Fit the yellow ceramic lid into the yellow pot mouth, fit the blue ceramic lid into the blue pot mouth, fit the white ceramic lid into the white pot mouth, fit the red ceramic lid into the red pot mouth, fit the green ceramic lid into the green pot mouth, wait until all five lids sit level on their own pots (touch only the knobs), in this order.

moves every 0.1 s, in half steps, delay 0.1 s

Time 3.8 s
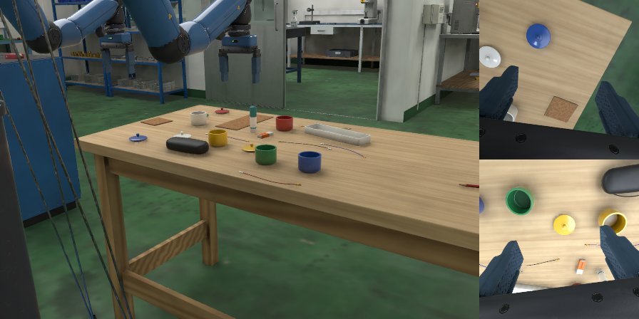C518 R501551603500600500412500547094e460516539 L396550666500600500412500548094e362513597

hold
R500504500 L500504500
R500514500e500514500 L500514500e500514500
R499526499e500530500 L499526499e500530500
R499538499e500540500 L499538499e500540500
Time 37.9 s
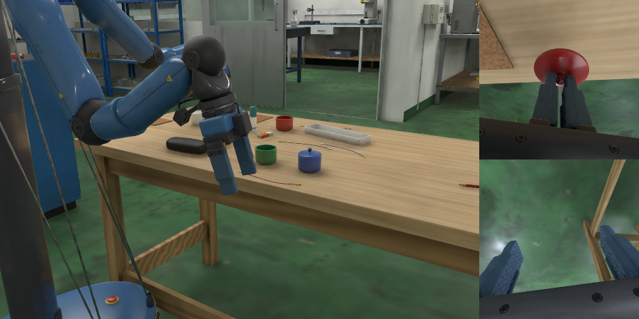C518 R501574456525597491533500594094e425553497 L489587751531593522443500582010e422539675

L559474421498512500500
L557482419500512500500
L559486419500514500500
L559488419500514500500
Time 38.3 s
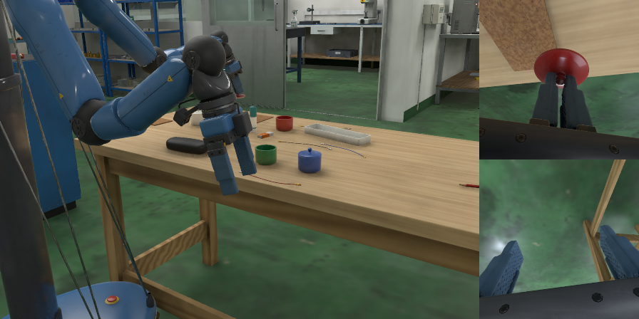C518 R501574456525597491533500594094e425553497 L502582734532593519451500587010e426541668

L559490419500514500500
L559494419500514500500
L561496418500514498500
L559500419498514498500
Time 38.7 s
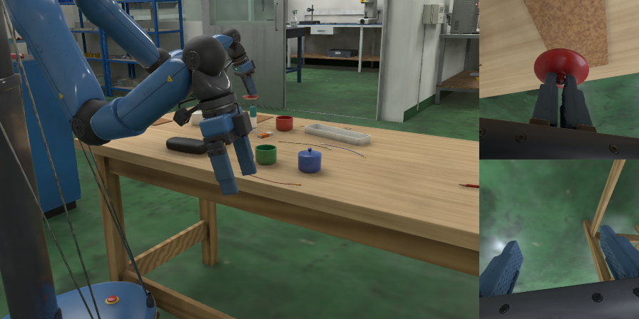C518 R501574456525597491533500594094e425553497 L516580716534593515461499592010e432541661

L559500419498514500500
L559500419500512500500
L559502419500510500500
L555504421500510500500
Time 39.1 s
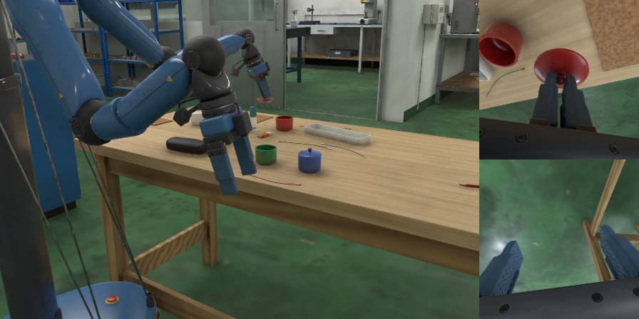C518 R501574456525597491533500594094e425553497 L527580700535593512469500595010e437539656

L551504428500508498500
L541504441500506498500
L530502457
L516500478
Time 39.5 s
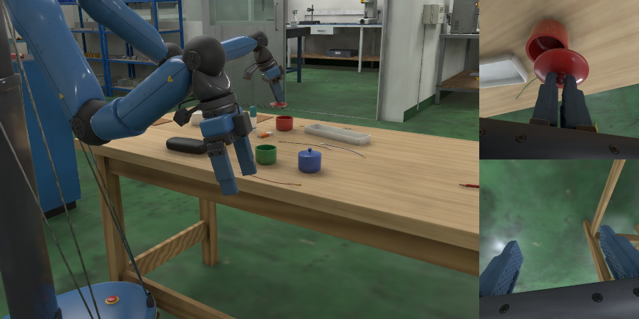C518 R501574456525597491533500594094e425553497 L540582683536593510475500597010e444535649

hold
hold
hold
L504514501
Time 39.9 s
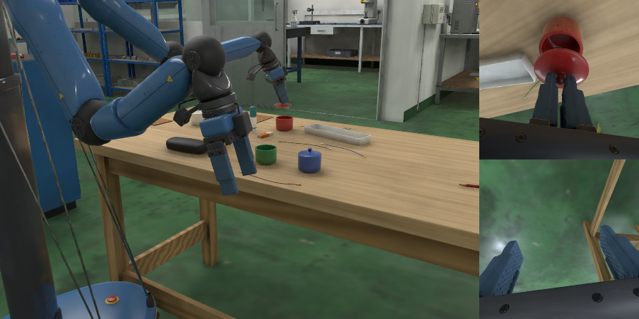C518 R501574456525597491533500594094e425553497 L541582682537593509475500597010e444535649

L510530500
L510536500
L506532499
L502528500
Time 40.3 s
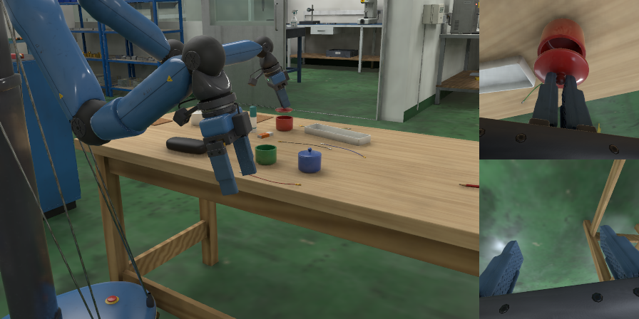C518 R501574456525597491533500594094e425553497 L542587682536593509475500597010e446533649

L500522500
L498514500
L498510500
hold
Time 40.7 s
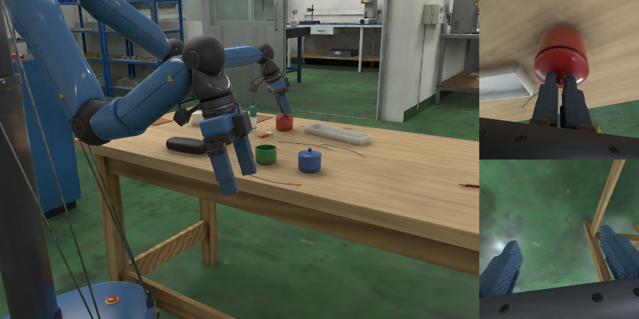C518 R501574456525597491533500594094e425553497 L543593682537593509475500597010e446533650

hold
hold
L500500500500500500520
hold
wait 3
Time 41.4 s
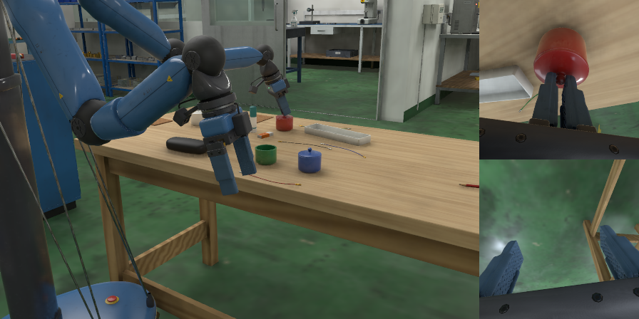C518 R501574456525597491533500594094e425553497 L543593682536593509475500597017e446533650

hold
hold
hold
L493490504500500502500
L482474512
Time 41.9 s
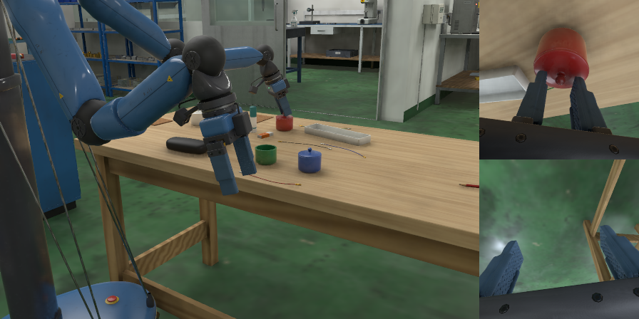C518 R501574456525597491533500594094e425553497 L543593682536593509475500597030e446533650

L461470530499496504500
L433480552498492509500
L417490564496490511500
L412494567496488511500
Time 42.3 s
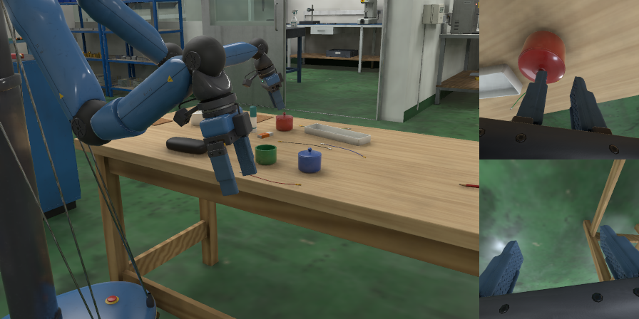C518 R501574456525597491533500594094e425553497 L532588690532594510471500596030e439539653

L412496567496486511500
L412498567497484513500
L412500567497484513500
L412500567494484511500
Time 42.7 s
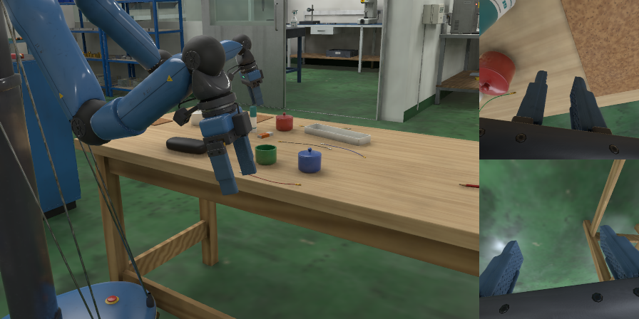C518 R501574456525597491533500594094e425553497 L514587703524597510462500593030e433542657

L410502567494482511500
L410502567494482511500
L412504567494484511500
L414504567496484509500
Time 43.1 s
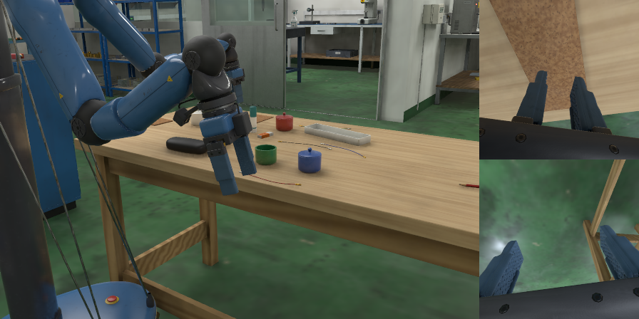C518 R501574456525597491533500594094e425553496 L492588719514599508449500586030e424544665

L411506565496484509500
L411506565494484511500
L415508564494486511500
L417512562494490509500
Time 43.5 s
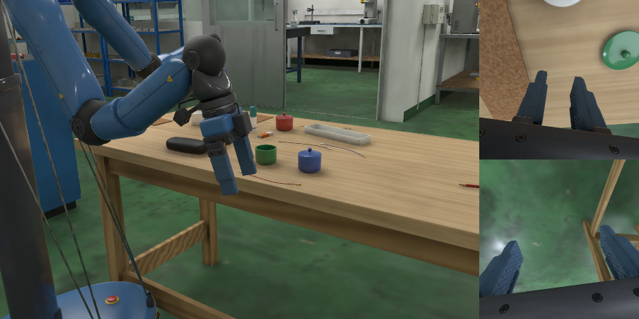C518 R501574456525597491533500594094e425553496 L473589733506600504439500580030e418543672

L427516554493492507500
L445514540495494507500
L466508525499496504500
L486504511
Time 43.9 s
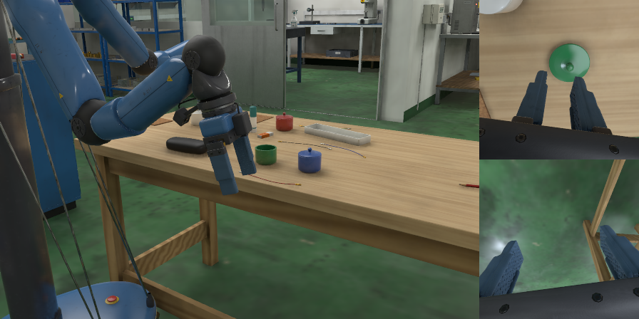C518 R501574456525597491533500594094e425553496 L459592743501600500435500576030e415541677

hold
L500498498500500500500
hold
L500500500
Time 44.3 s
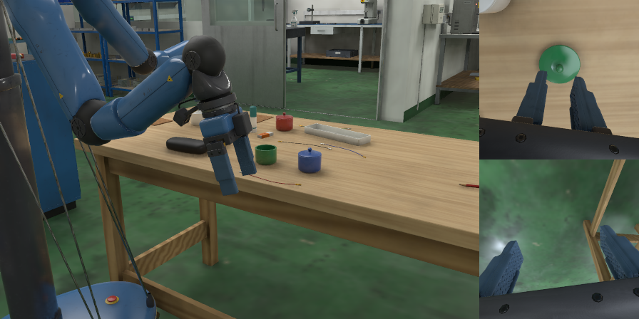C518 R501574456525597491533500594094e425553496 L458593744500600500435500576030e414541678

L500510500
L500526502
L498540500
L498544500
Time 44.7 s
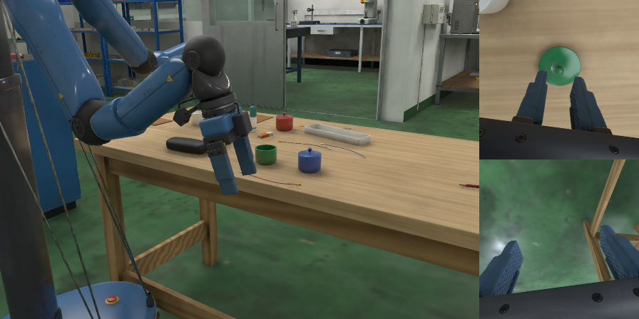C518 R501574456525597491533500594094e425553497 L457597745500600500435500576030e414541678

L500538500
L500528500
L500516500500500500470
L500508500
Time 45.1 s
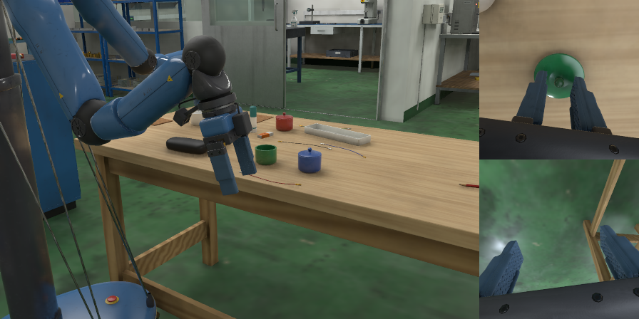C518 R501574456525597491533500594094e425553497 L457604745500600500435500576030e414541678

hold
hold
hold
hold
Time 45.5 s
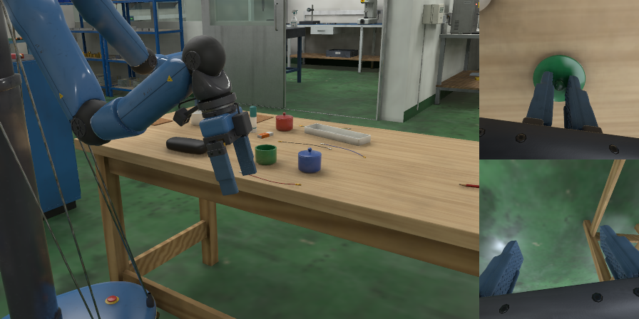C518 R501574456525597491533500594094e425553497 L457605745500600500435500576011e414541678

hold
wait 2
L502474500503502495500
L507446494506504491500
L520428478508506490500
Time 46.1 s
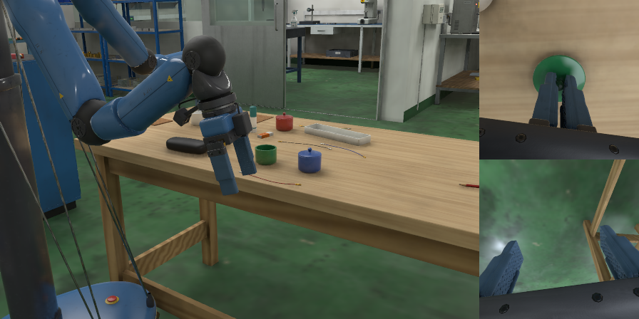C518 R501574456525597491533500594094e425553497 L458601745502600502436500576010e413543676

L535420460510508490500
L548426443508510490500
L555440432506512491500
L560452424504514491500
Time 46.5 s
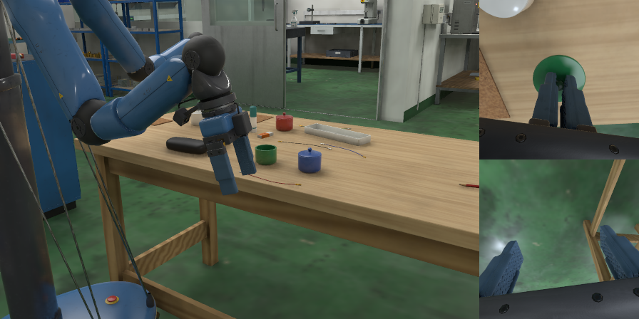C518 R501574456525597491533500594094e425553497 L466585735511599509441499581010e414548668

L559462421504514491500
L559468417505516493500
L558472413503516493500
L555478409501516494500
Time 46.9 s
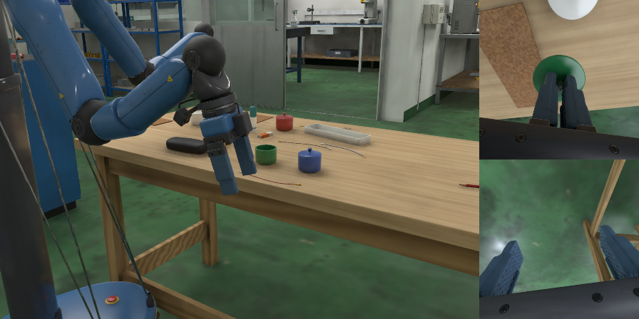C518 R501574456525597491533500594094e425553497 L478577720517598511449499586010e416550661

L553482408501516496500
L551484408501518496500
L550486406501518496500
L548488405499518496500
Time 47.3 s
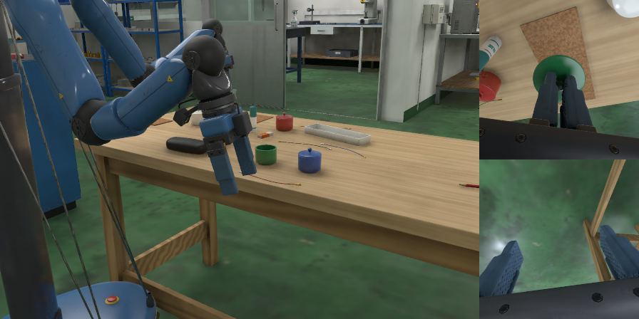C518 R501574456525597491533500594094e425553497 L490573700522597510460500592010e419552653

L546490403500518498500
L541494402500518500500
L539496400500518500500
L538498398498518500500
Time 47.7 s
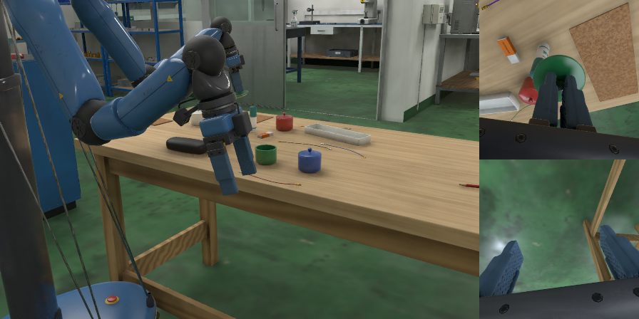C518 R501574456525597491533500594094e425553497 L500571678524597507473499596010e422553645

L536498397498518500500
L532500398498518502500
L530500398498518502500
L528502398499518504500
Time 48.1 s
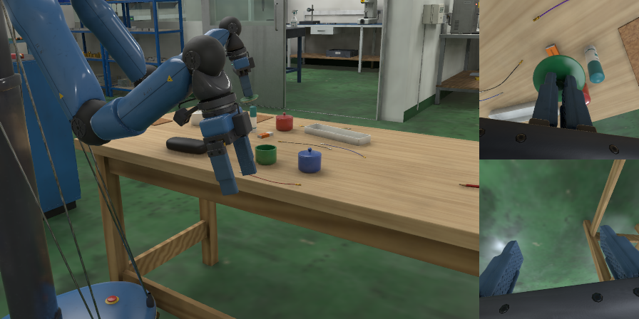C518 R501574456525597491533500594094e425553497 L509571653524597503488500599010e427552635

L524506397499516504500
L522508396499516506500
L520506396499516506500
L516508397500514508500
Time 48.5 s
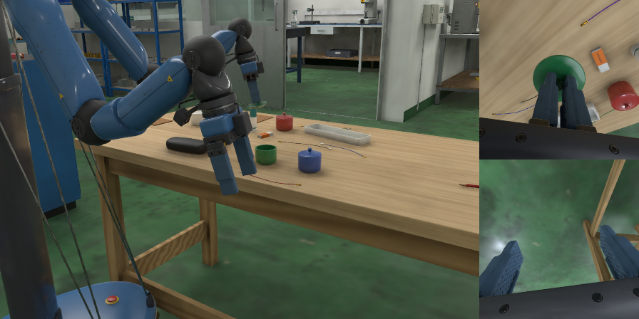C518 R501574456525597491533500594094e425553497 L514573633520598501499500600010e431550629

L513512395500514508500
L511516396500514510500
L509516396500512510500
L506520401500510512500
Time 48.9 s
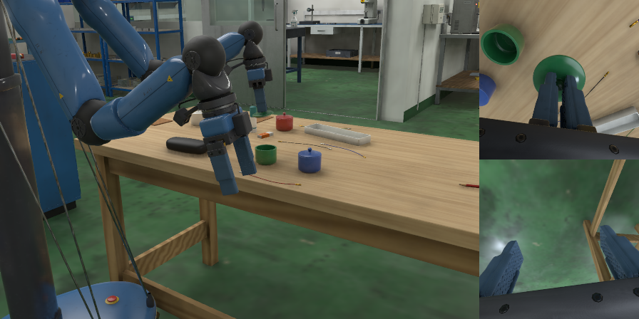C518 R501574456525597491533500594094e425553497 L518575610513599499510500599010e436546619

L502524408501510514500
L500524429501508514500
L498520451502504510500
L499510476501502506500
